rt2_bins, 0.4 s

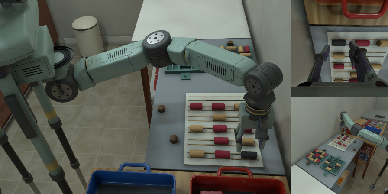R 742 -388 74, 0 1 -100, -93 36 0, 54. Base. Camera 372 -874 795, 12 74 -66, 96 -25 -11

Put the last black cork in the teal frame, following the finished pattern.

0 128 126 122 128 128 128 141 128 128 128
